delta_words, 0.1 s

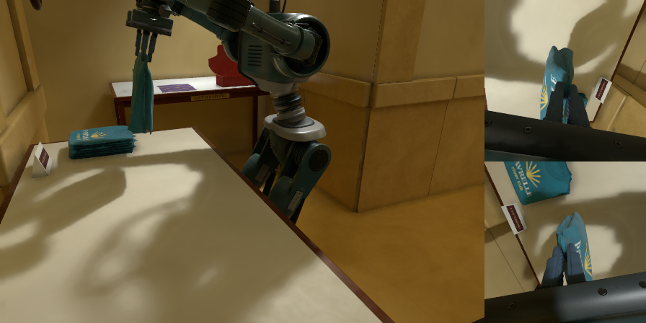R -339 95 1214, -24 97 -8, 90 26 35, 7. L -281 96 1066, -24 97 -9, -90 -26 -34, 7. Base. Camera 465, 0 37 93, 100 1 0

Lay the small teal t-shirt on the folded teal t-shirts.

R near 1 tipaway 0 close 3 L near 1 tipaway 0 close 2 B498474499
